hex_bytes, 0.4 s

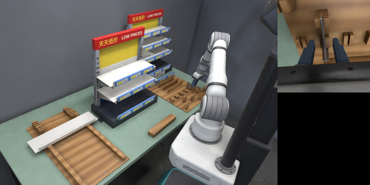R 506 876 1435, -13 98 13, -69 0 -72, 35. Base. Camera 937, 5 57 82, 100 -8 0

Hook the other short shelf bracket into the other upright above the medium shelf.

8237FB8E0800800800FF7800800800
